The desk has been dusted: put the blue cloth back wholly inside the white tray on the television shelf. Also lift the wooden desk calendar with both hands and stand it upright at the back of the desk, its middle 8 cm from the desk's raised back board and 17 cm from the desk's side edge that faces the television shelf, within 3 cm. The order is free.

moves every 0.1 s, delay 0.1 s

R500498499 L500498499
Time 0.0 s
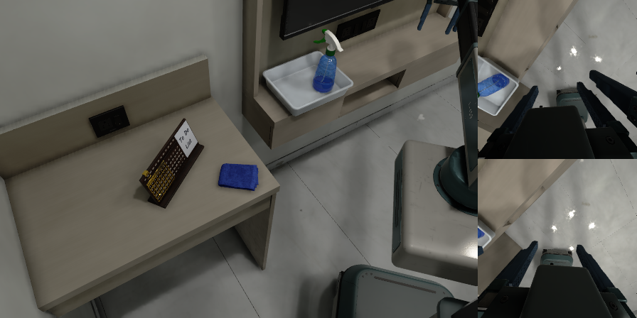C553 R698699539500600500597500475080e698636514 L668699541500600500597500475080e661636517

R494498501501497501500 L492498500501500499500
R484498504503494501500 L480498502503500499500
R472497507505490502500 L466497504505500498500
R463497509507486503496 L455497504506500498496
R458496509508483503500 L449497504507500498500
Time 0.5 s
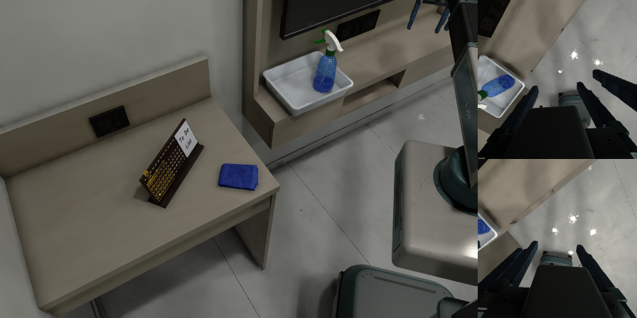C553 R689699542497600505599504486076e693636513 L657699543502600505597499475076e652636515

R456495508509483503500 L447496503507500498500
R457495507509484503500 L448496501507500499500
R456494507509483503497 L447495499508500499497
R456494505509483502500 L448495497508500500500
R456493503509483502500 L447494495508500501500
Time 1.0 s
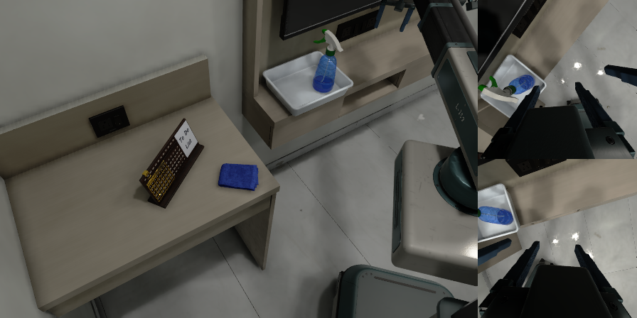C553 R662697546487597520597508523073e674636509 L625698543505598520597501475073e621636505

R455493502509483503500 L447494494508500501500
R455492501508484502497 L448494493507500501497
R455492500509484502500 L448493491507500502500
R455491498509484502500 L448493489508500503500
R455491496509484502500 L449492486508499504500
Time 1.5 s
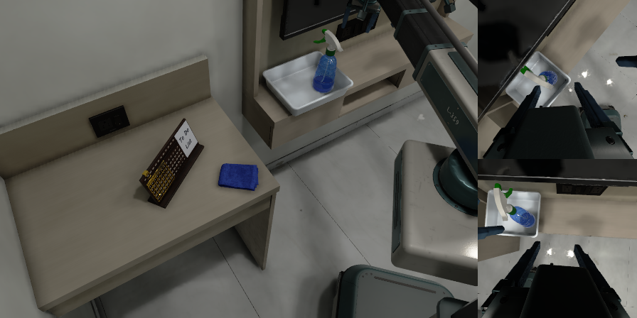C553 R639695547477593529586506551070e661636505 L598696539503594533597506475070e601636495

R455491495509484501497 L449492485507499504497
R455490493509484501500 L449492484506499504500
R456490491509484501500 L449492482506499505500
R457490490509484501500 L450492480506499505500
R456490488509484501497 L450491479506499506497
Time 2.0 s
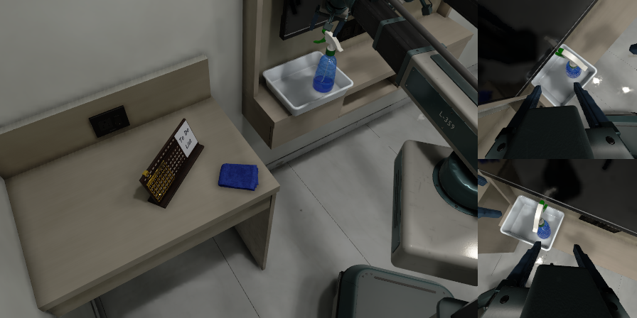C553 R613691543465587535566496575067e645636498 L569692530495589545596517477067e581636480

R456490487510484501500 L450491478506499506500
R457489487510484501500 L451491476505499506500
R457490486510485501500 L452491476505499507500
R458490485510485500496 L452490475505499508496
R458489484510485500500 L452489474504499508500
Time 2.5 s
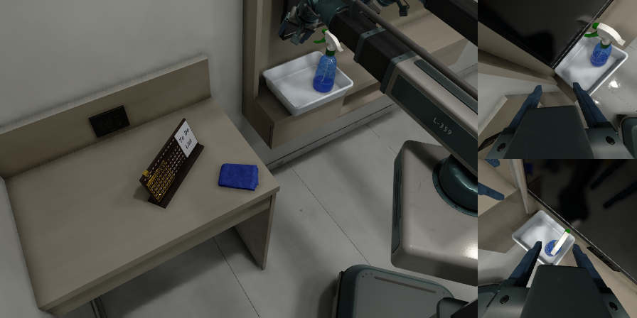C553 R586686536451579538538480590060e627636489 L538688516483582554593532482060e561636460

R457488484510486501500 L452489473504498508500
R457488484510486501500 L452488472504498509500
R458488483510486501497 L453488471504498509497
R459488482511486501500 L453488469504498509500
R460488482511487501500 L455487469504498510500
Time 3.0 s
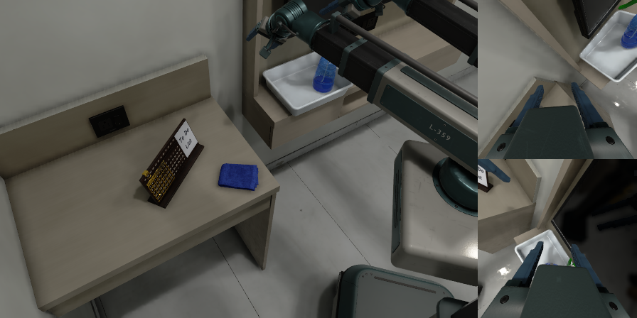C553 R565681528441572538515464592057e616636483 L514684502470575558588545486057e550636447

R459487481511487502500 L455486468503497511500
R459487481511487502497 L456486467503497510497
R460487481511488502500 L457486465502497510500
R460486481511488502500 L457485463502497511500
R461486481511488502500 L459485462502497511500
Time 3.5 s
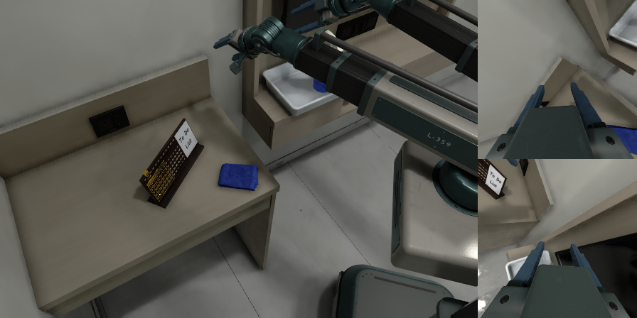C553 R542675517431562536495446584054e601636475 L489677484454565560578562493054e538636431

R461486480512489502497 L461485461501497512497
R462485481512490503500 L463484460500496512500
R462484480511490503500 L464484458500496511500
R462484479511489503500 L466483456499496511500
R463484479512490502497 L467483455499496511497
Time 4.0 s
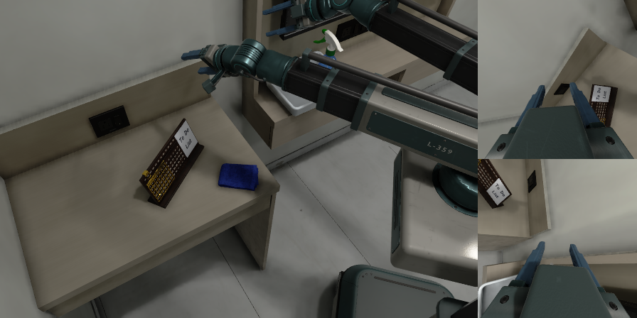C553 R520668506421551533482428567051e588636467 L468670461438553557563577497051e530636414

R464484479512491503500 L470483455498496511500
R464484478512491503500 L471483453498495511500
R465484477512491503500 L473483453497495511500
R466483476512492503497 L475482451497495511497
R466483476512492504500 L477482450497494511500
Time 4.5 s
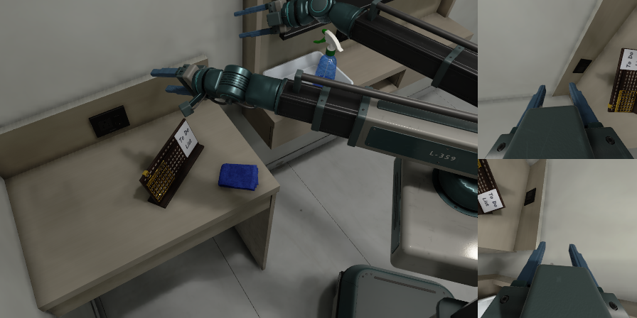C553 R497660493412538528476413542045e571636458 L450661433422539549544590498045e523636393

R466483476511492504500 L479482449496494511500
R467483475512492504500 L480482448495494511500
R468483474512493504500 L483482448495494511500
R472484477511494504500 L487483452496494509500
R478486481509495503497 L491486461496495507497
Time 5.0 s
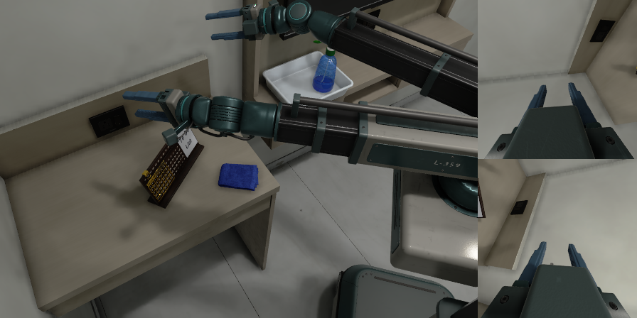C553 R479653479406526523478404519045e558636449 L440653405411526537526596494045e521636377

R485489486506497502500 L493489471496496506500
R489492489504498502500 L496491480498497504500
R494494493503498501500 L498493488499498503500
R499496498 L500496495
hold
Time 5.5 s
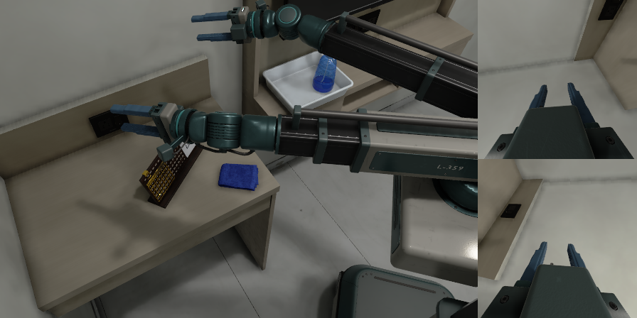C553 R473650474405522521480403510042e553636446 L438650395408521532519598491042e521636372

hold
hold
R501498499
L501498499
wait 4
R502497500 L502498500
R502497500500500501500
R502497500 L502497499
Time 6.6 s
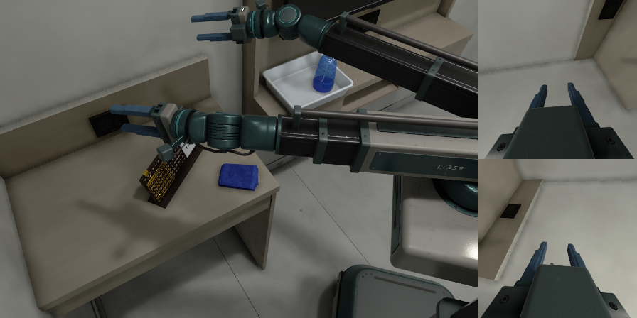C553 R473650474404521521481402510042e554636446 L438650395408521532520598491042e521636372

hold
hold
L501498500
L501499500
R501500499 L501500500
R501504499e499506500 L501503500e499506500
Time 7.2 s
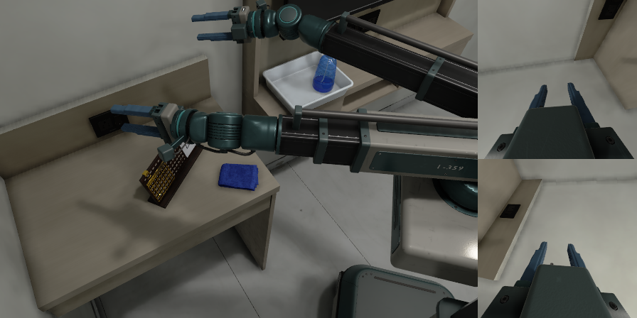C553 R474650474404521521481402510042e554636446 L438650395408521532520598491042e521636372

R501507500e499510500 L501507499e499510500
R501510500e499512500 L501510499e499512500
R501514500e499515500 L502513500e499515500
R501517499e499518500 L502516500e499518500
R501519499e499520500 L501519499e498520500
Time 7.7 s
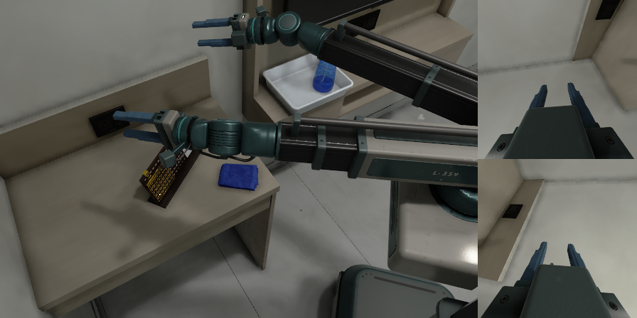C553 R474655474404521521481402510042e554642446 L438655395408521532519598491042e521642372

R501522500e499521500 L501522499e498521500
R501524500e498521501 L501524500e498521500
R502526500e498522501 L501526500e497522501
R502524499e499521500 L501524500e498521500
R501523499e499521500 L501522499e498521500
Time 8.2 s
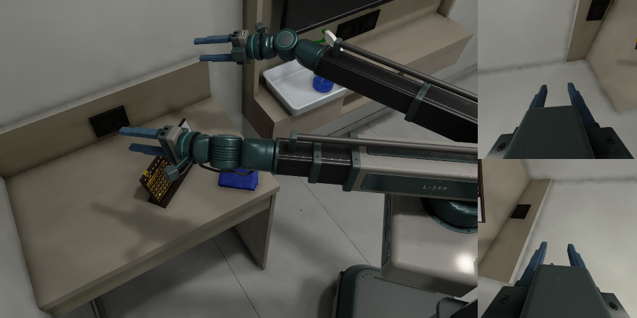C553 R474668474405522521479403511042e554654446 L438669395408523532521597490042e521654372

R501521500e498521500 L501521499e499521500
R501522500e498522501 L501523499e498522500
R501522500e499521501 L501522500e498521500
R501522500e499521500 L501521500e499521500
R501522500e499522500 L501522500e499522500
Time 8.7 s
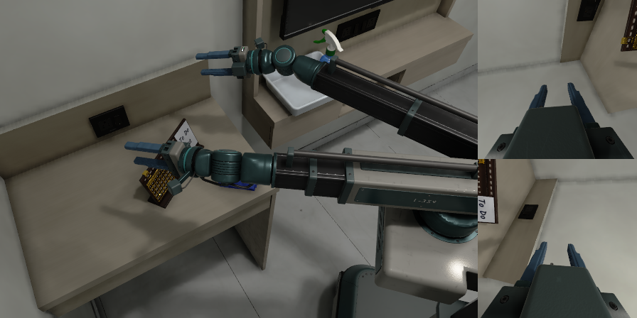C553 R474682474405522521479403511042e554669446 L438682395408523532521597490042e521669372

R501522499e499521500 L501522499e499521500
R501522499e499521500 L501522499e499521500
R501523500e499521500 L501523500e499521500
R501521500e499521501 L501521500e499521500
R501521500e499521500 L501521500e499521500
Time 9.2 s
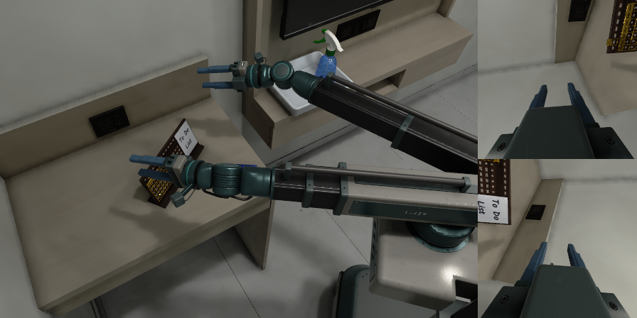C553 R474695474405523521479403511042e553681446 L438695395408523532521597490042e521681372

R501522500e499522500 L501522499e499522500
R501523500e499521500 L501522499e499521500
R501523499e499521500 L501523500e499521500
R501521499e499521500 L501521500e499521500
R501521500e499521500 L501520500e499521500
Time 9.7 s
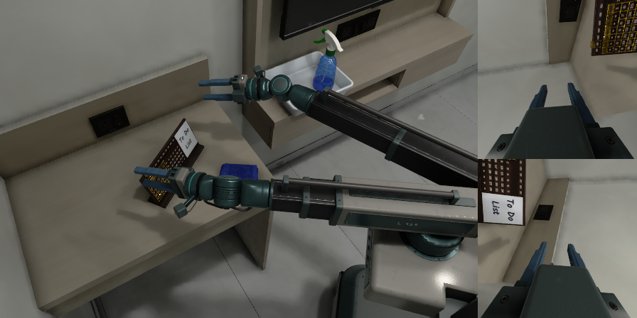C553 R474706474405523521479403511042e553691446 L438706395408523532521597490042e521691372

R501522500e499521500 L501521499e499521500
R501522500e499521500 L501522499e499521500
R501523499e499521500 L501523499e498521500
R501522499e499521500 L501522500e499521500
R501522500e499521500 L501522500e498521500
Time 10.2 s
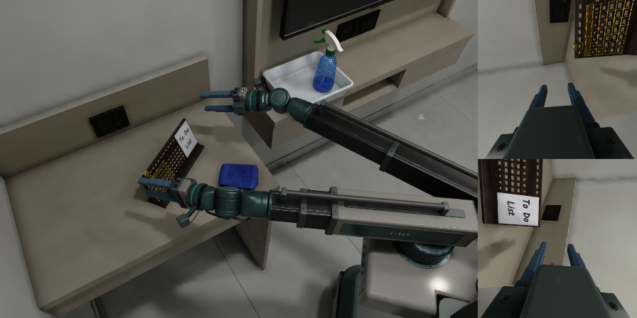C553 R474718474405523521479403511042e553704446 L438719394408523532521597490042e521704371

R501521500e499521501 L501521500e499521500
R501521500e499522500 L501521500e499522500
R501522500e499521500 L501522500e498521500
R501523500e499521500 L501523499e498521500
R501522500e499521500 L500521499e498521500
